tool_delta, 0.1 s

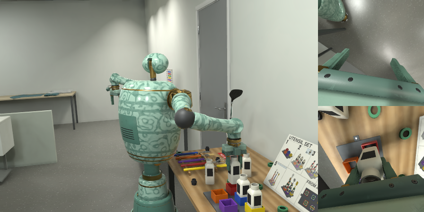R 351 556 1374, 0 100 0, 98 0 17, 49. L -368 355 2355, 0 100 0, -65 0 76, 110. Base. Camera 1502, -1 16 99, 100 5 0

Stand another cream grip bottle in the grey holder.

R501500507500500500490 L500500500
